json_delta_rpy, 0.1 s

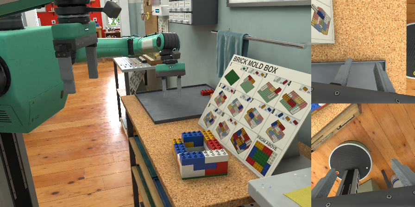R 382 -240 307, 0 0 -100, 0 -100 0, 110. L 515 241 119, 9 -30 -95, -97 -25 -1, 44. Base. Camera 649 -786 451, -18 92 -33, 98 18 -5

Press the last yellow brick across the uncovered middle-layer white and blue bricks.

{"right": {"position": {"x": -0.1, "y": 0.3, "z": 0.1}}, "left": {"position": {"x": -2.6, "y": 18.4, "z": 0.1}, "rotation": {"roll": -0.8, "pitch": -0.4, "yaw": 4.0}}}
